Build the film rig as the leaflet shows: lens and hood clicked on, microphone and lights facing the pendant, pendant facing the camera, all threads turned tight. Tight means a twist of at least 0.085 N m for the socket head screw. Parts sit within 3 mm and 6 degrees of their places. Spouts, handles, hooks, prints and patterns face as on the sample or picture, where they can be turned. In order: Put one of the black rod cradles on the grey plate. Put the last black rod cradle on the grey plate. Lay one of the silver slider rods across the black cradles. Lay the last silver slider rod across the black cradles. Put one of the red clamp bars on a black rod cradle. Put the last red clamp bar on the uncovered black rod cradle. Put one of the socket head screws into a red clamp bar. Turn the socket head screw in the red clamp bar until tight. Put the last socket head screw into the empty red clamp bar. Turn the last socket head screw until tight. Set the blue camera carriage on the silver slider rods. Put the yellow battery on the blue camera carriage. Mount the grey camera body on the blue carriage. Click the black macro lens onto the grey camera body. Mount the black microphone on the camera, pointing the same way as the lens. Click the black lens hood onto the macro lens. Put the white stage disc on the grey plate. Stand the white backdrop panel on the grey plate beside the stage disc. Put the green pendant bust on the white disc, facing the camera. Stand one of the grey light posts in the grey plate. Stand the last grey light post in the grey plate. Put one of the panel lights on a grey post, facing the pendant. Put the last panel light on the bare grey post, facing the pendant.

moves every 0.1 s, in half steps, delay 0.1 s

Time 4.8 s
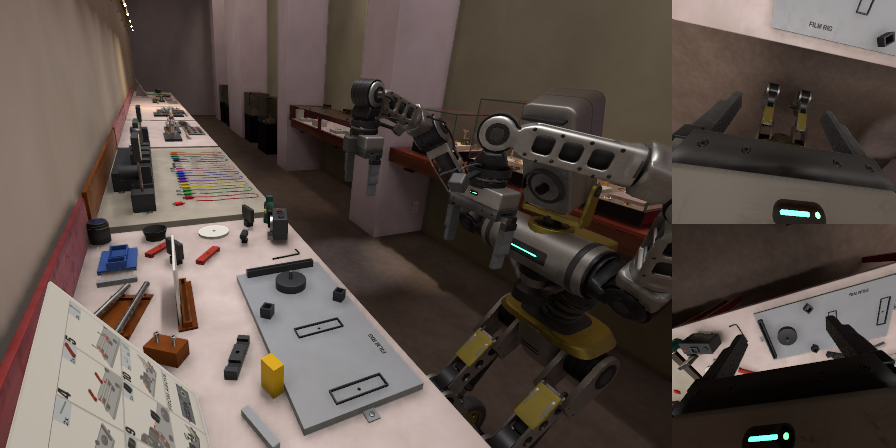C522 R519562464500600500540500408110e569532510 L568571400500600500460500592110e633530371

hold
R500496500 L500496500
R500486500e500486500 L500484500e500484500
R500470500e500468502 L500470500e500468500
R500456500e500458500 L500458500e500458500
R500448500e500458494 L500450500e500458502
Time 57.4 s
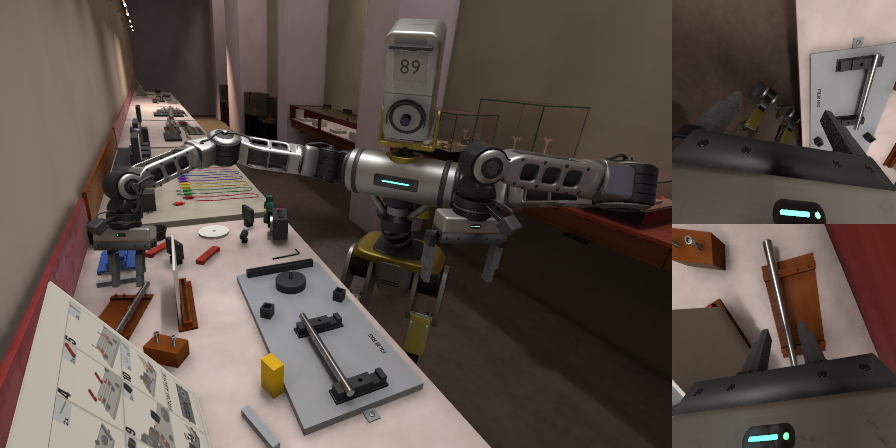C522 R393616420504597475401500486038e426551495 L562583395500600500401500489110e633537406

R500542490
R500542490
R502540488
R502534490
R500526494
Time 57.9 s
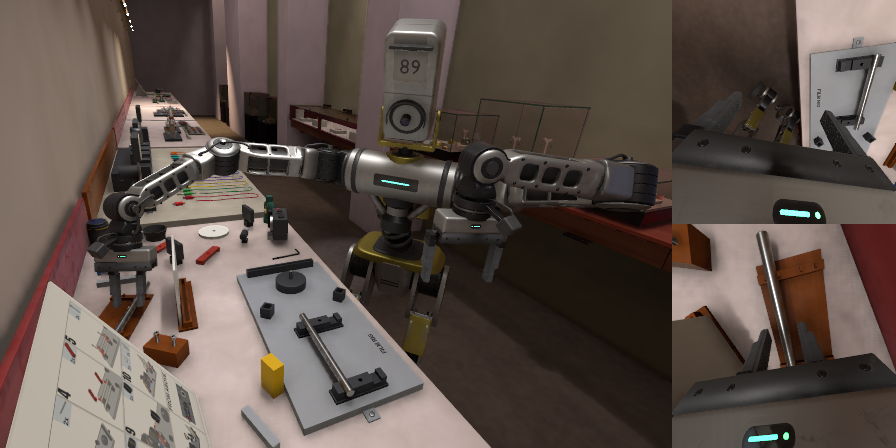C522 R393626417504597475401500485038e427556491 L562583395500600500401500489110e633537406

R500514496
hold
hold
R500500502500502500462
hold
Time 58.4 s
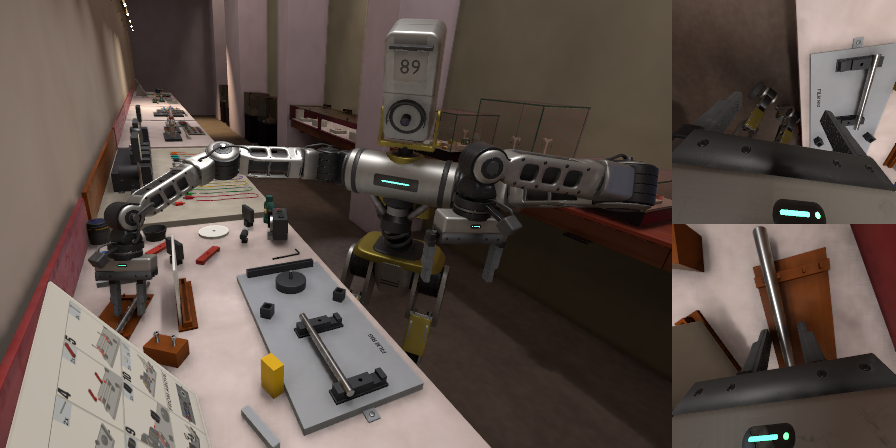C522 R393630416504597474401500486038e427557490 L562583395500600500401500489110e633537406

R500500500
hold
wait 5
R500498498
hold
hold
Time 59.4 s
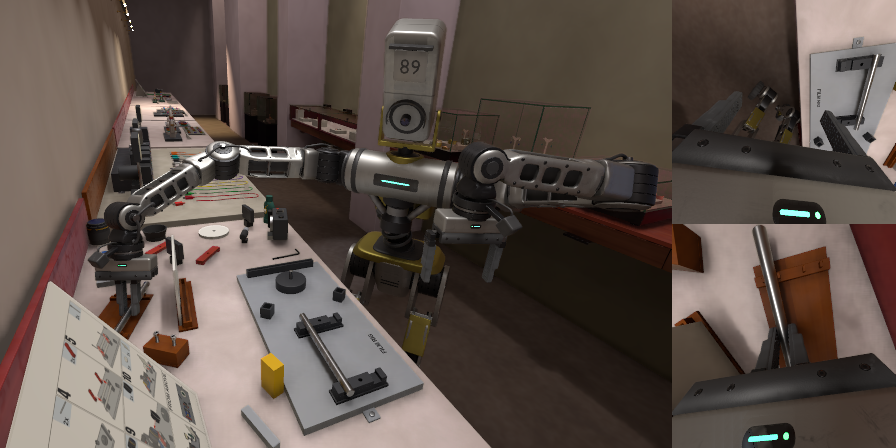C522 R393630416504597474401500486014e428557490 L562583395500600500401500489110e633537406

hold
R500488500
R500474500
R500458500
R502444500
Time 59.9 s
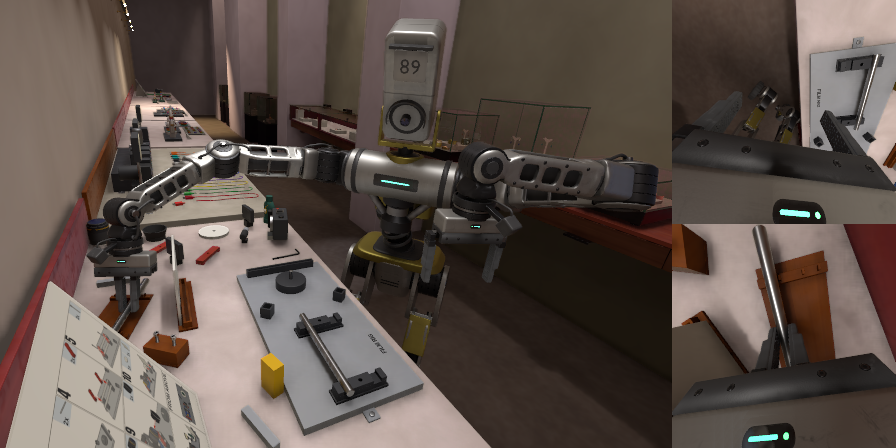C522 R393625416504597474401500486014e427555491 L562583395500600500401500489110e633537406

R510424498
R518406497500498500500e504450512
R536394493e506444514
R554394490500496500500
R574408488500494500500
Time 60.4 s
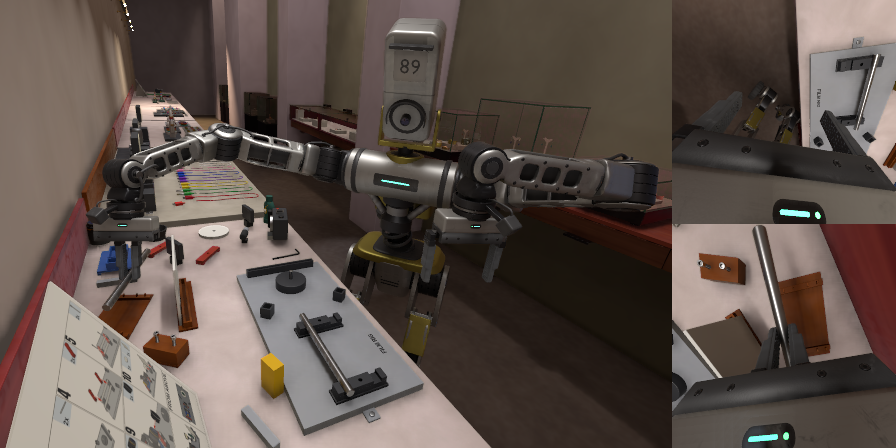C522 R401600415504597474401500485014e428543495 L562583395500600500401500489110e633537406

R592424485500492500500
R609444481500492500500
R617460477500492498500
R621478479502490498500
R623490479500490500500e515474480
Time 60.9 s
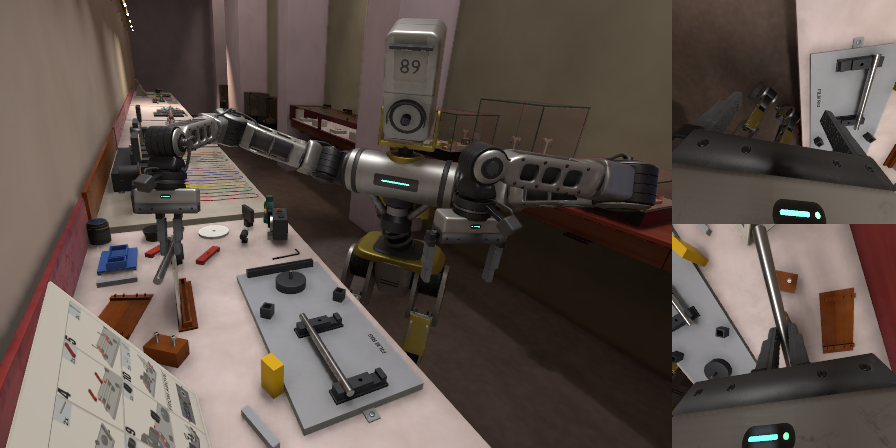C522 R430587410506597475403500477014e431535495 L562583395500600500401500489110e633537406

R623502477500490500500e519472475
R623510477500490498500
R621516477500492498500
R621522479500492500500
R619530479500490500500e532486447
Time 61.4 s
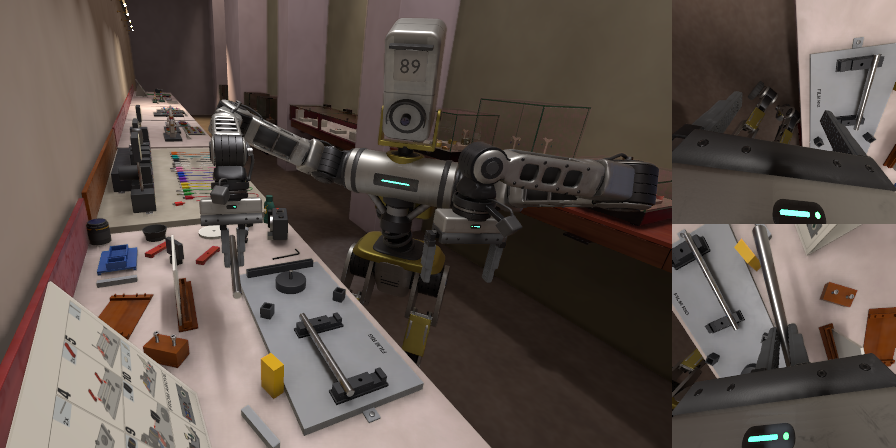C522 R463590404507597476405499469014e436530485 L562583395500600500401500489110e633537406

R619534479500490498500e538488441
R617540479500492498500e542492437
R615542481498492500500e548498433
R613548481498490500500e552504433
R611552481500490498500e558510432
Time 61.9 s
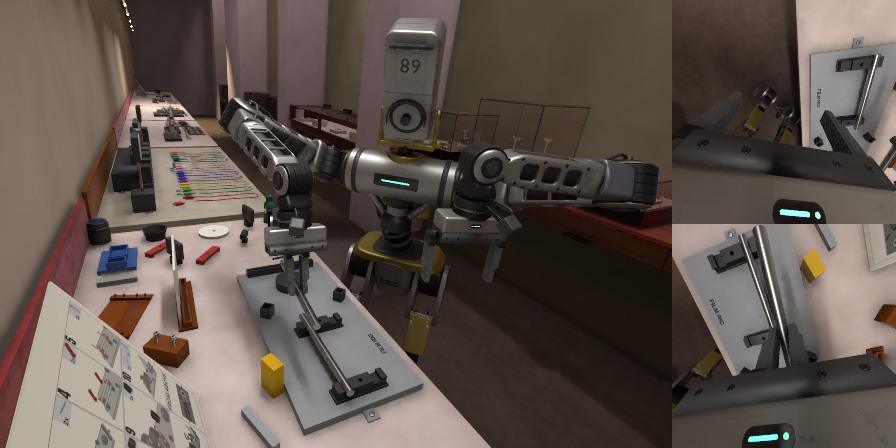C522 R494601398509597476408499461014e449528468 L562584395500600500401500489110e633537406

R603558483500492498500
R590562485498494500500
R566560488498496500500
R544554491500496500500
R520540497
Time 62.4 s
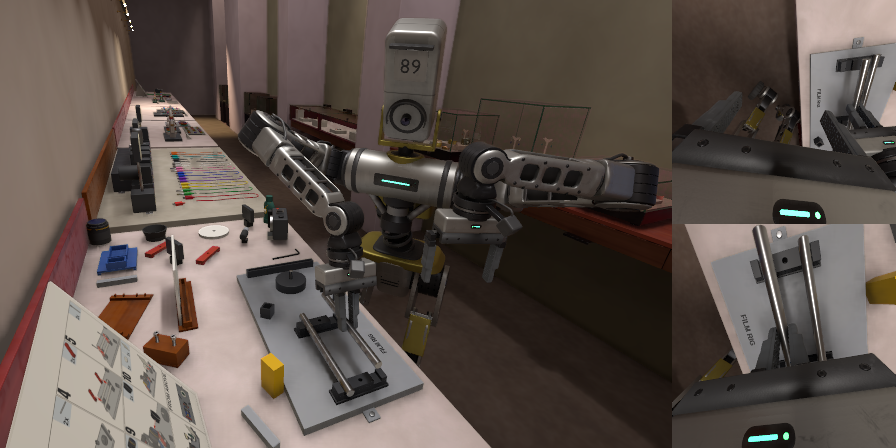C522 R516617394511597477410500456014e463534453 L562583395500600500401500489110e633537406

R504528500
R498514500
hold
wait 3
R500502500
R500508500
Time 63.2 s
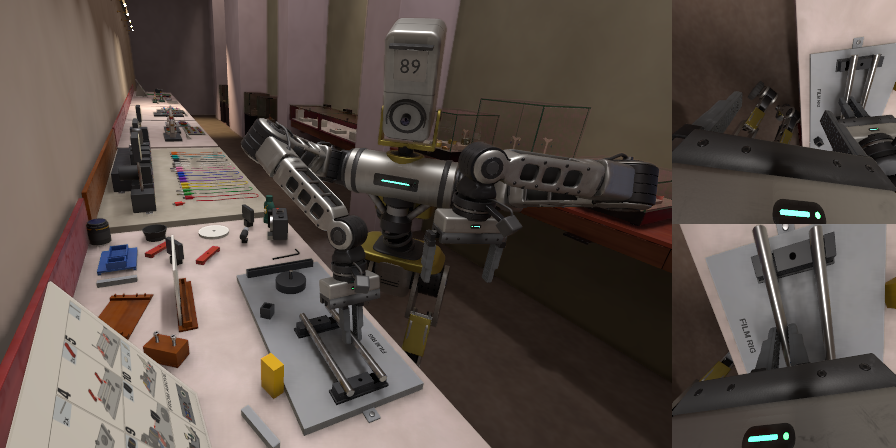C522 R516621394511597477410500456014e463536452 L562583395500600500401500489110e633537406

R500512500
R500512500
R500512500
R500512502
R500508502
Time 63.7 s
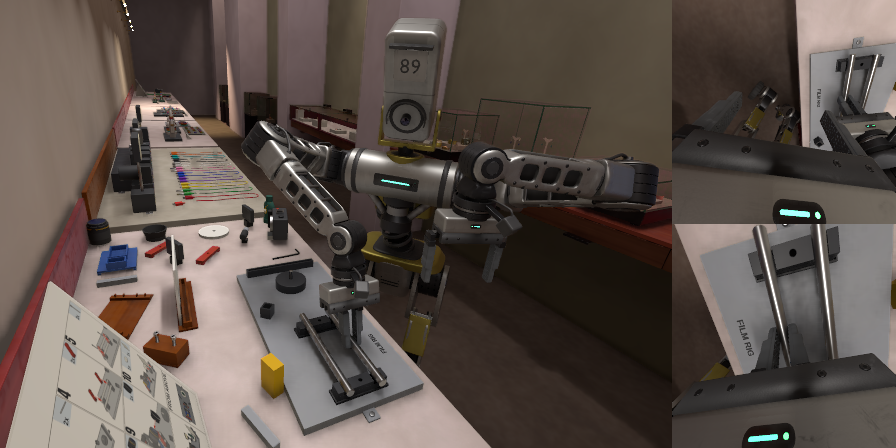C522 R516625394511597477410500456014e464538451 L562583395500600500401500489110e633537406

hold
hold
R500500500500500500517
R500498500
R498488502
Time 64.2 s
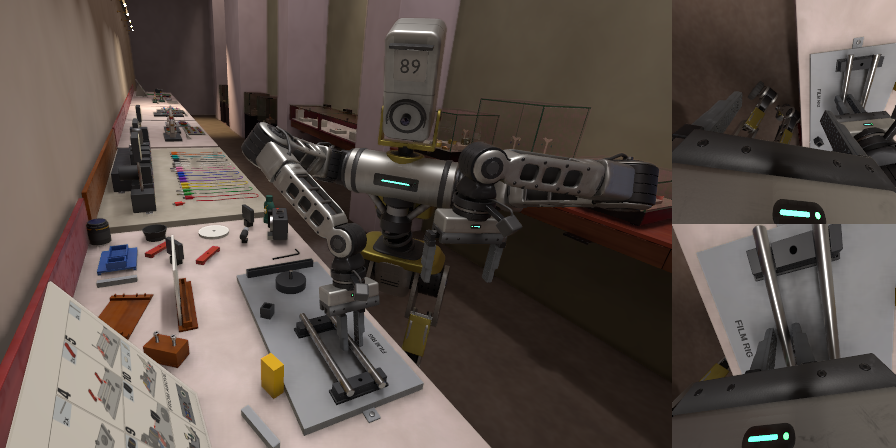C522 R516625394511597477410500456031e464538451 L562583395500600500401500489110e633537406

R496476506
R494462512
R487452518502502500500
R467454529502504500500
R443460542502508502500e457464551
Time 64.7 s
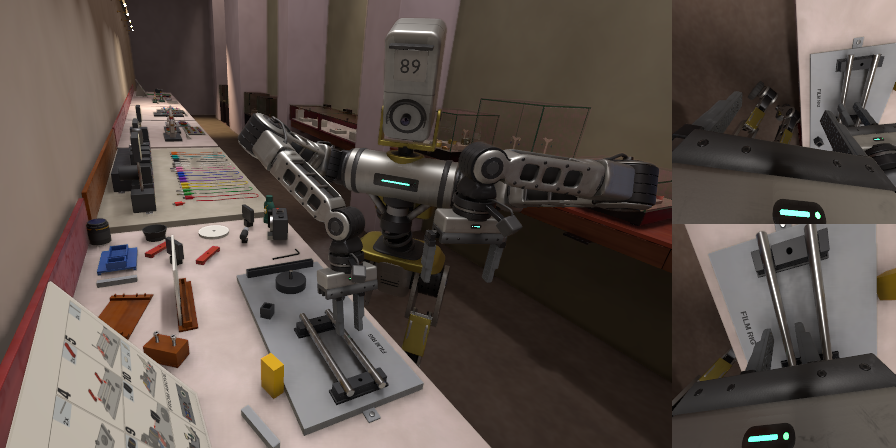C522 R513615399511597477410500457031e459532456 L562583395500600500401500489110e633537406

R422466558504512502500e444464566
R408472567506514502500e434472580
R400476573506514502500e431484590
R398480573506514502503e431496598
R398484573506514502500e427520602
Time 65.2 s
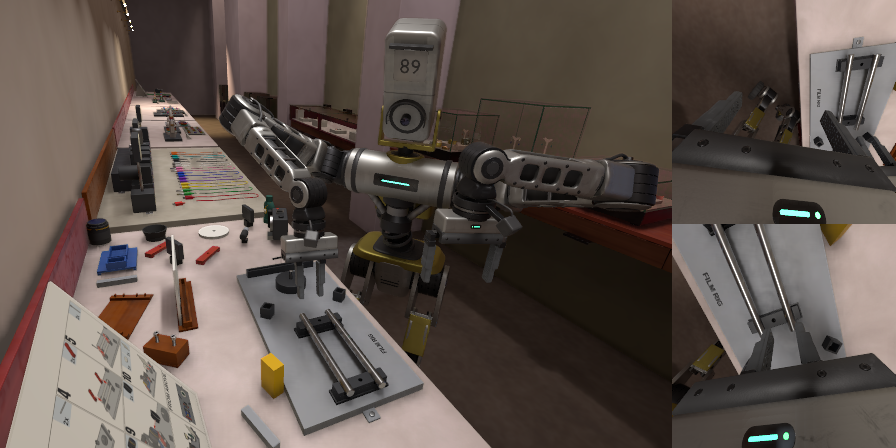C522 R488608416507598480405500469034e442526478 L562584395500600500401500489110e633537406

R396486573506516502500e429538608
R394488575506516502500e437556612
R394490575506516502503e451560615
R394492573508516502500e465564609
R394494573508516502500e477564609
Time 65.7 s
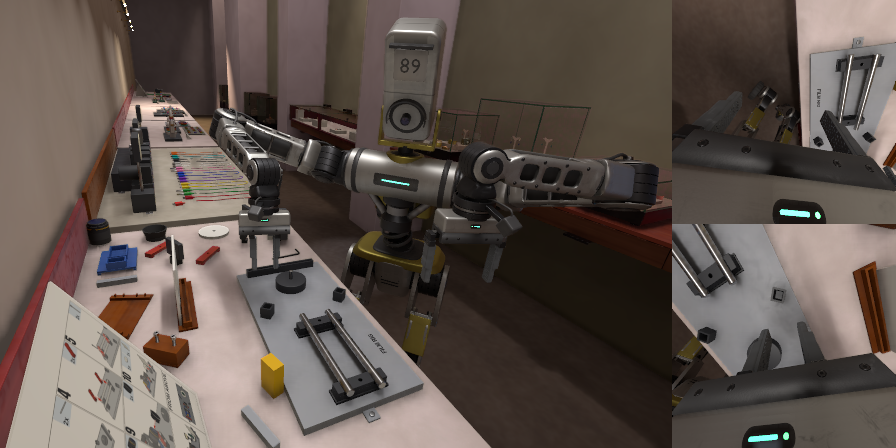C522 R461604436503599484401500483037e427540509 L562584395500600500401500489110e633537406

R394494575508516502500
R394496575508516502504
R394498575506516502500
R392498575506516502500
R392500575508516502500
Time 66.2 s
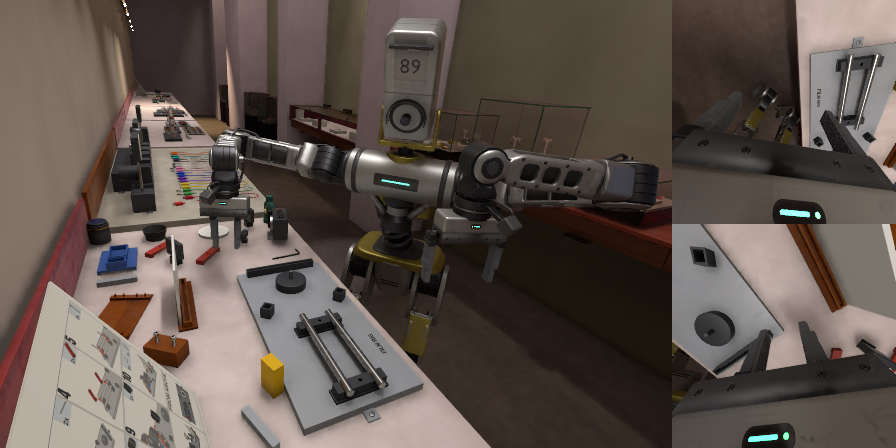C522 R433603456501599488400500497041e427557534 L562583395500600500401500489110e633537406

R392502575508516500504
R392504575508516500500
R394506575508516500500
R394510575508516502500e513528522
R392512575506516502503
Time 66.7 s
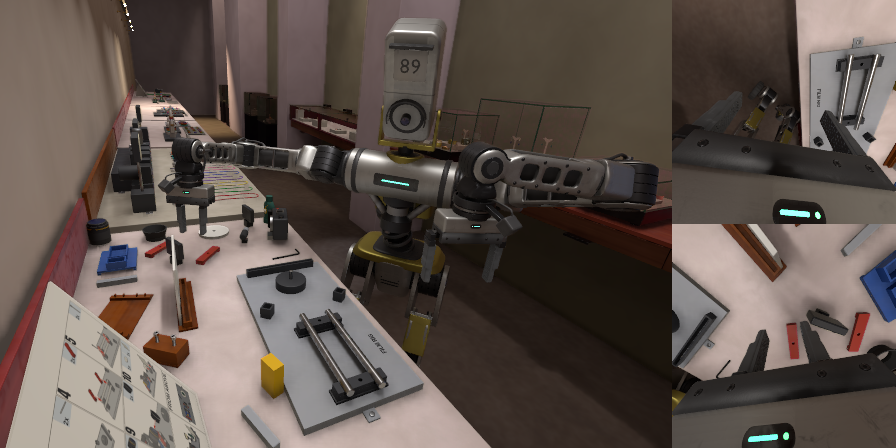C522 R405604476500600494401501512045e431566545 L562583395500600500401500489110e633537406

R392516573506516500500
R394522575508516500500
R400530571508514500500
R410540563506514500500
R433548546504510502500
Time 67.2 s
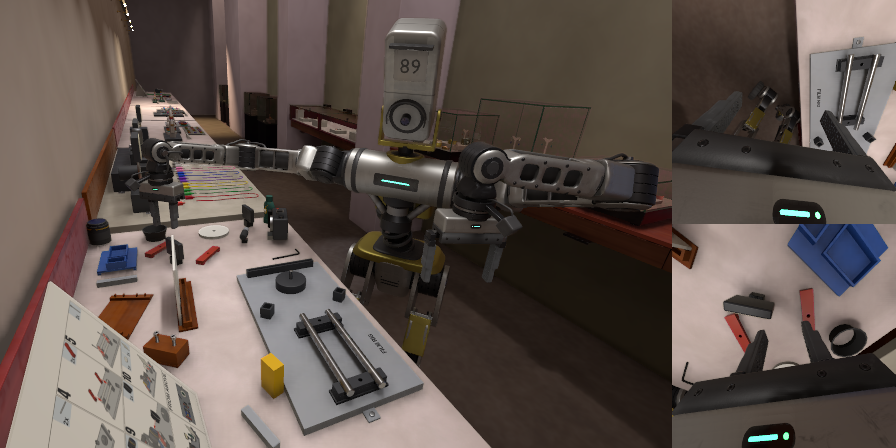C522 R379612495501600498403501525048e431565544 L562583395500600500401500489110e633537406

R457550531504506502500
R478542515
R492530504
R498516500
hold
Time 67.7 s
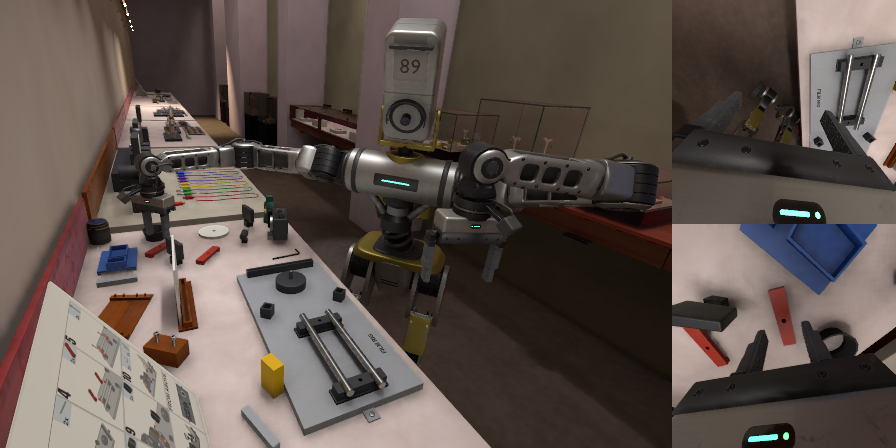C522 R373621499500600500404500528048e430564543 L562583395500600500401500489110e633537406

hold
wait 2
R500512500
R500526500
R500538500
R500542500
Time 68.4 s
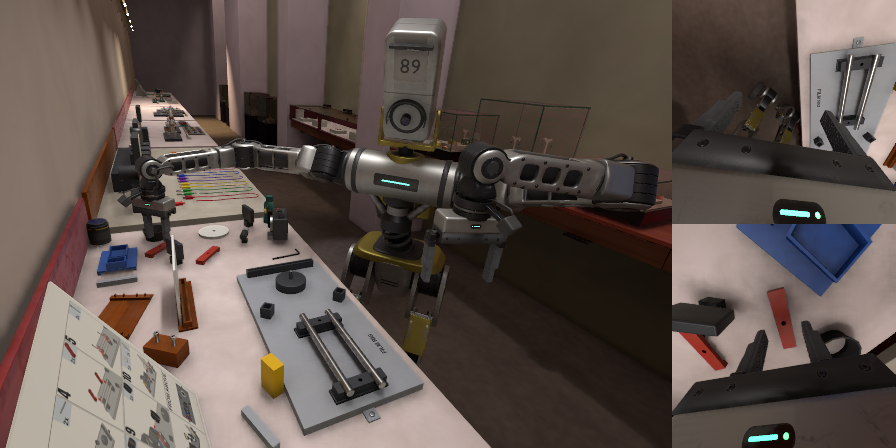C522 R373625498500600500404500528048e430564542 L562583395500600500401500489110e633537406

R500538500
R500530500
R500516500
hold
hold
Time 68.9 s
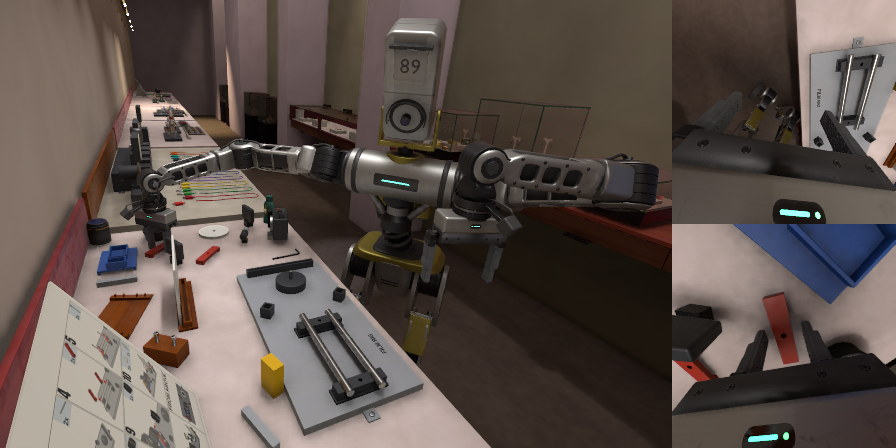C522 R373632499500600500404500528048e429564541 L562583395500600500401500489110e633537406

R500500500500500500466
hold
hold
hold
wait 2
R500488500
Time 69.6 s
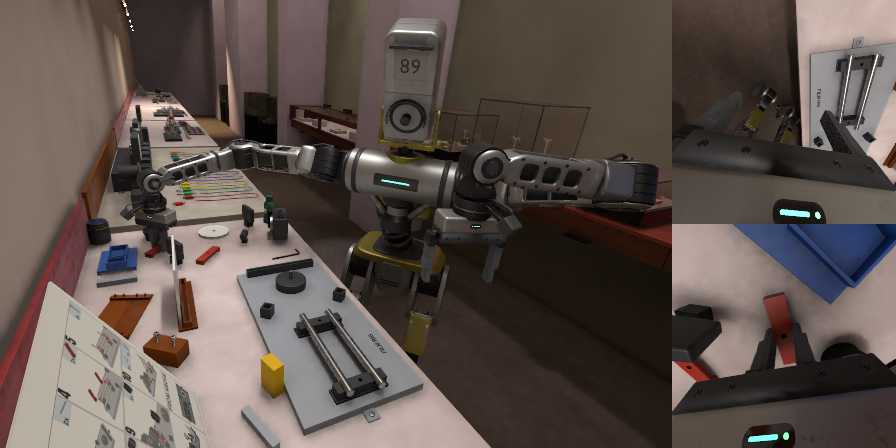C522 R373632498500600500404500528023e429564541 L562583395500600500401500489110e633537406

R502472500
R504450496500498500500
R510430492500494500500
R527414481500486500500
R545406469500478500500
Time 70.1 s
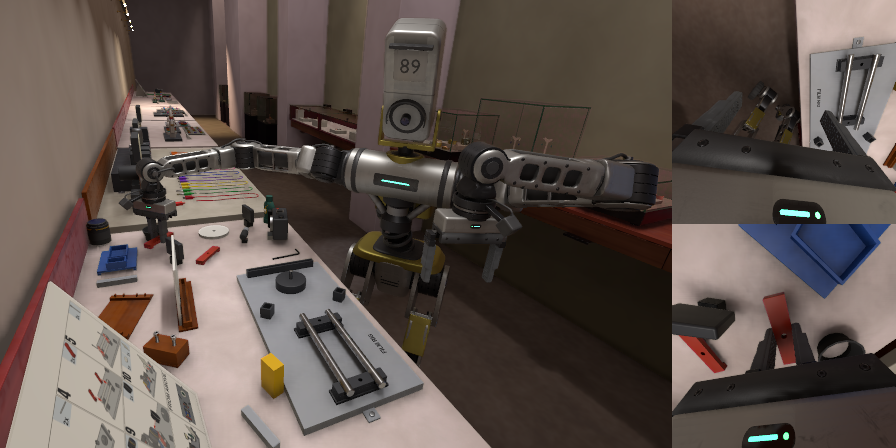C522 R375620497500600500403500525023e431564544 L562583395500600500401500489110e633537406

R563410456500468500500
R578424448500460498500
R588440440500454498500
R594454435500450498500
R600466431502446498500
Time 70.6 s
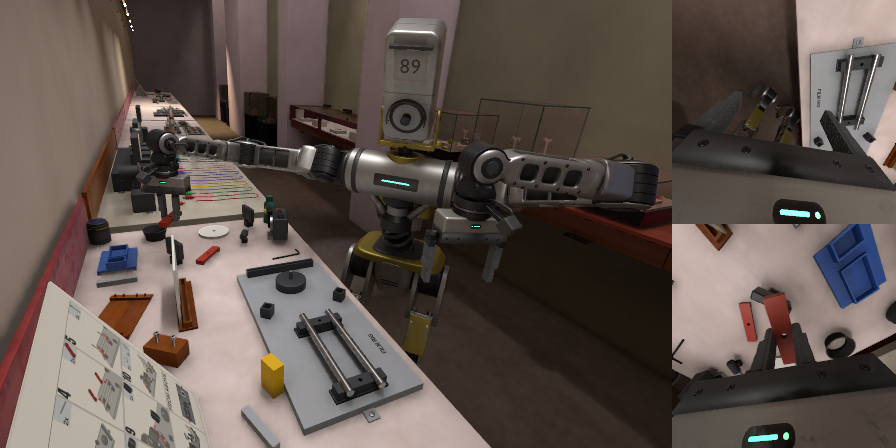C522 R394599484499600500400499490023e430563543 L562583395500600500401500489110e633537406

R602476429502446498500
R604484429500446498500
R604490427498446498500
R606496427500444498500
R606502427500444498500
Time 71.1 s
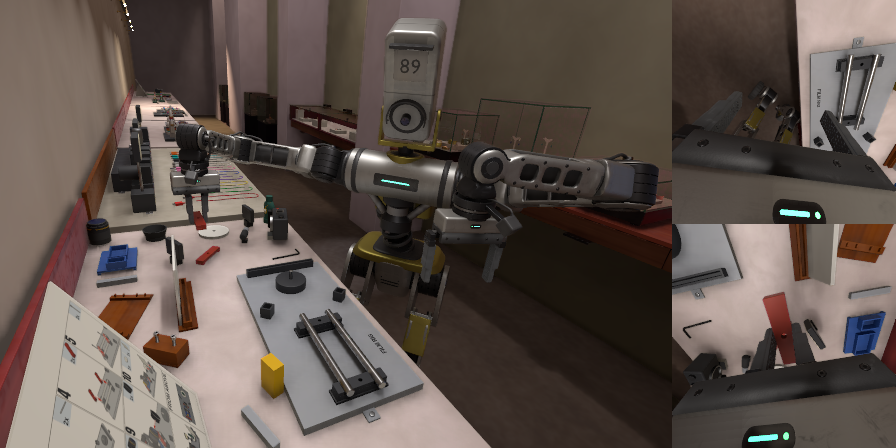C522 R421594466499600500417499444023e427557533 L562583395500600500401500489110e633537406

R606506427500446498500e488460432
R606508427500446498500e492454422
R604512427500446498500
R604516429500446498500
R606518429498446496500
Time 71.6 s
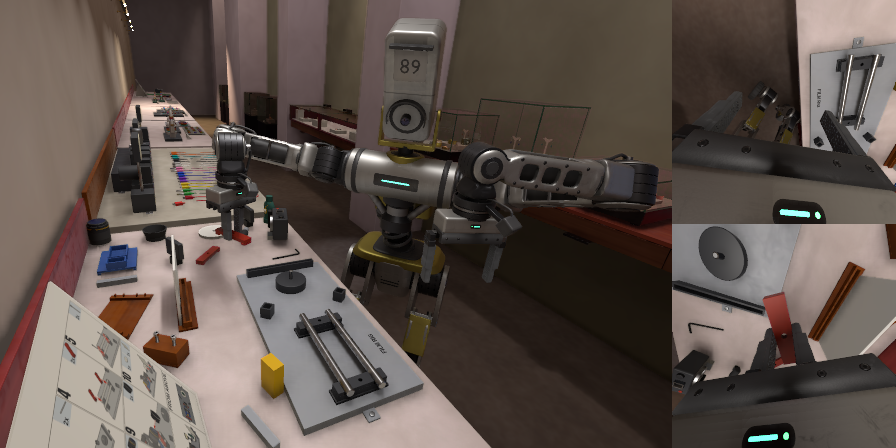C522 R449596446499600501455500411023e425546511 L562584395500600500401500489110e633537406

R606522429500446496500
R604526427500446498500e529478385
R602530429500446498500e537484387
R602534431498446498500e545494391
R600538431498448498500
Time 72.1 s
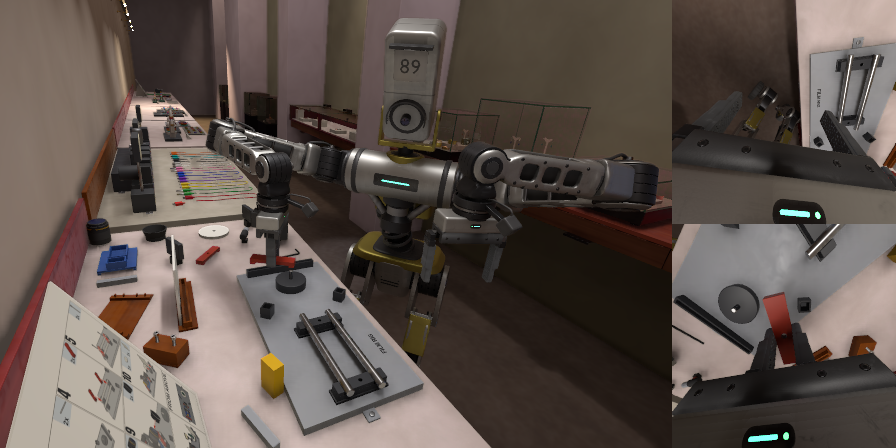C522 R476602428499600501504501400023e433542481 L562583395500600500401500489110e633537406

R596542433500452498500
R588546440500456498500
R567550456498466498500
R543550469498476500500
R520542485
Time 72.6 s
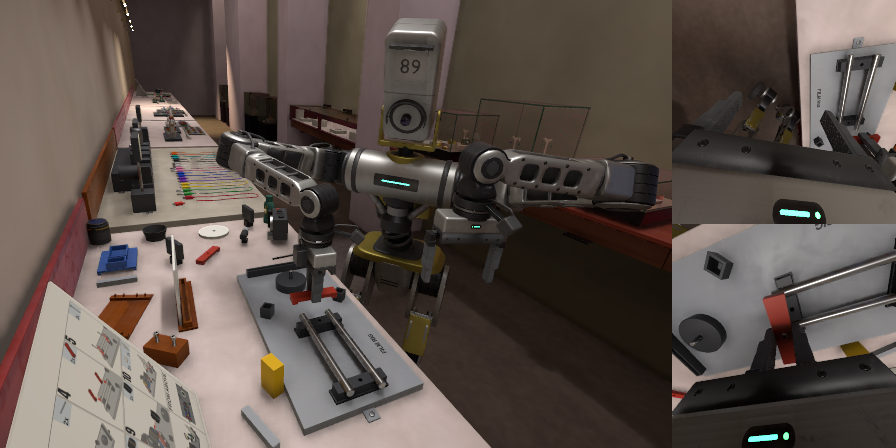C522 R498613413500600500541500409023e447547461 L562583395500600500401500489110e633537406

R508530494
R500514500
hold
R500500500
hold
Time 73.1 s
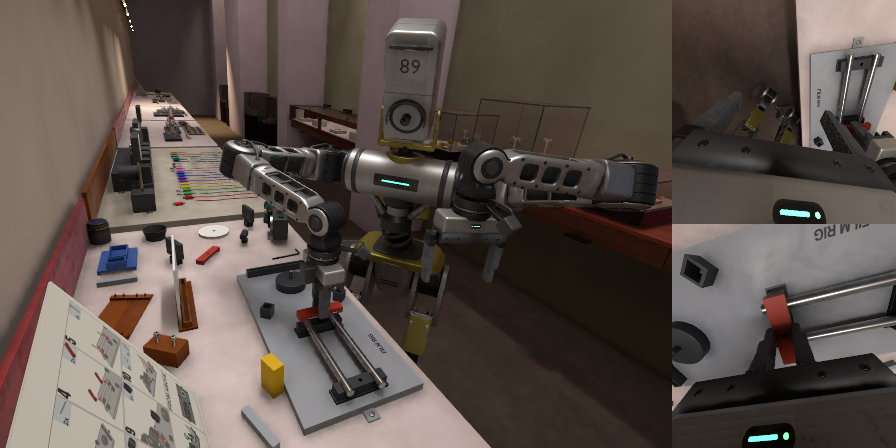C522 R499619412499600500544500410023e447550460 L562583395500600500401500489110e633537406

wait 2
R500504500
R500510500
R500514500498500502500
R500514500
R500512500
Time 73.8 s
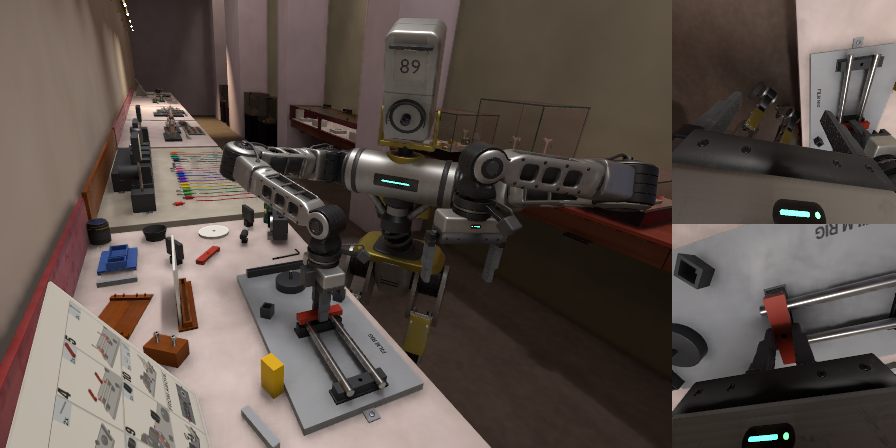C522 R499621412499600499544500410023e447551459 L562583395500600500401500489110e633537406

R500510500
hold
hold
hold
R500502500500500500517
hold
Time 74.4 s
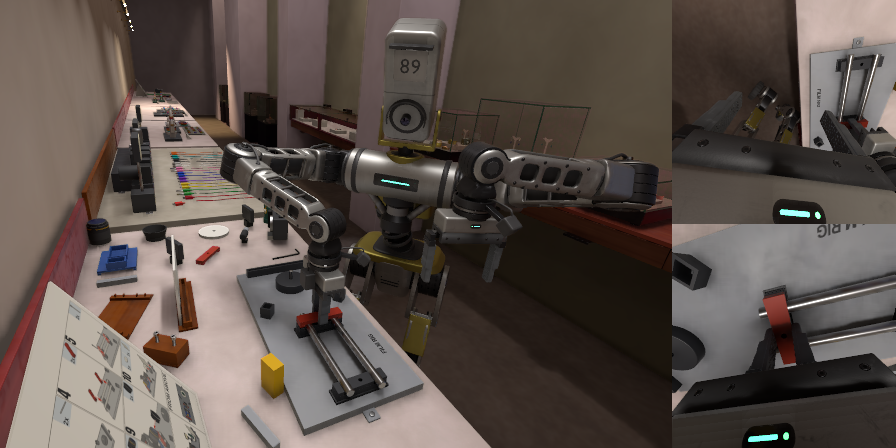C522 R499622412499600499544500410023e447551459 L562583395500600500401500489110e633537406

R500490500
R500474500
R498458502500502500500e498472508
R492448508500506500500
R471448527500520500500
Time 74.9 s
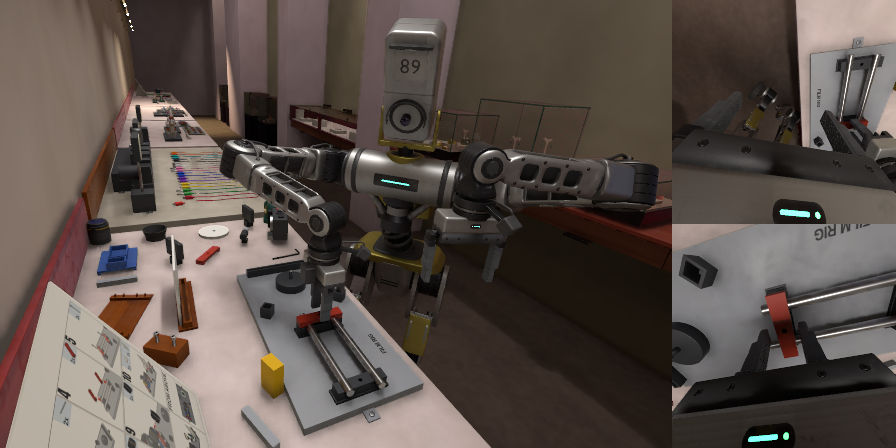C522 R499616412499600499543500410040e447546461 L562583395500600500401500489110e633537406

R449458547500536500500
R428468566500552500500
R416476578500562500500
R412482584502566500500e441494610
R410488583502566500503e449500619
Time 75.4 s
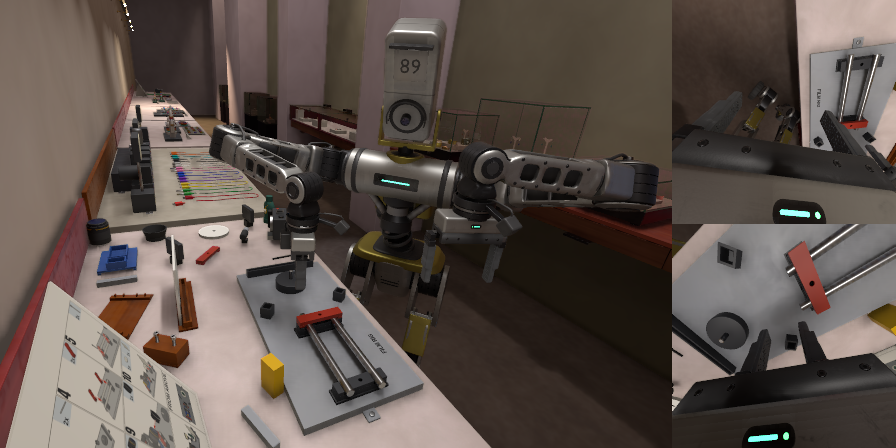C522 R482606428499600499502499400040e432543483 L562583395500600500401500489110e633537406

R408492583502566500500
R408496585500568500504
R408498585500568500500
R406502585502566500500
R406504585502566500500
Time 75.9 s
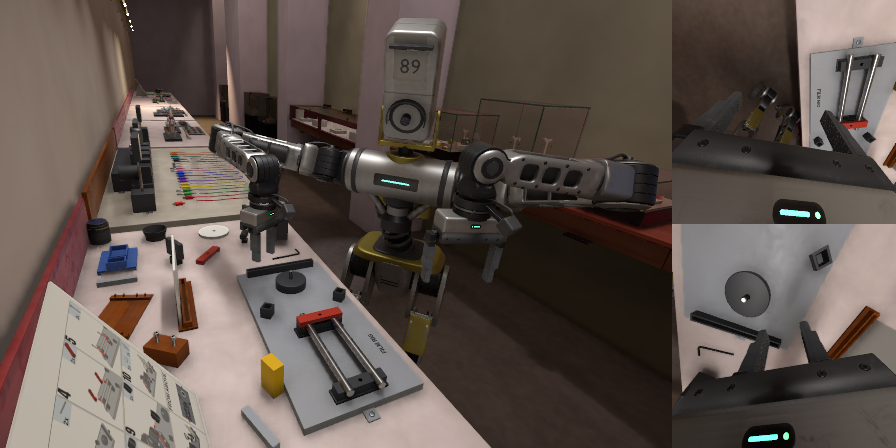C522 R460605448499600499448499415044e425548511 L562583395500600500401500489110e633537406

R408508585502568500503
R406510585500568500500
R406512583500566500500
R406516583502566502500e538550581
R408522583502566502500e540548569
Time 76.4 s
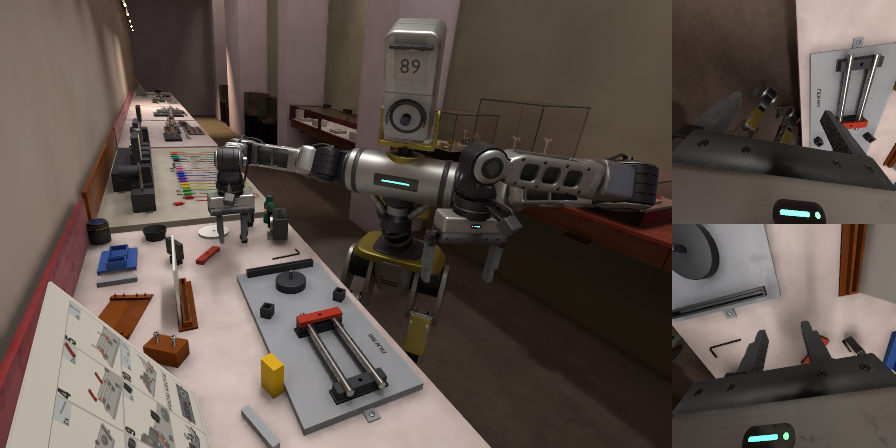C522 R433607473500600499406500467047e432565547 L562583395500600500401500489110e633537406

R412530580502564500500e538540557
R418536574500558500500
R438544556500544502500
R461546537502528502500
R479540517
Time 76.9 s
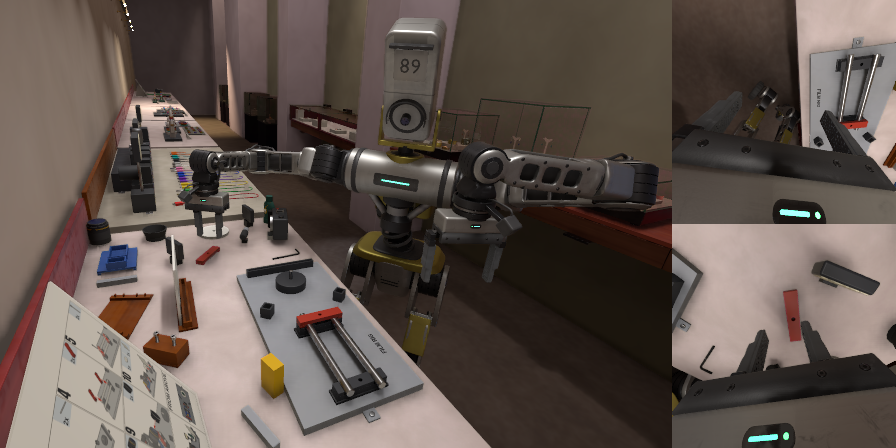C522 R414615491501600499401501514047e440572558 L562583395500600500401500489110e633537406

R492530506
R500514500500500500500
hold
R500500500
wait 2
R500512498
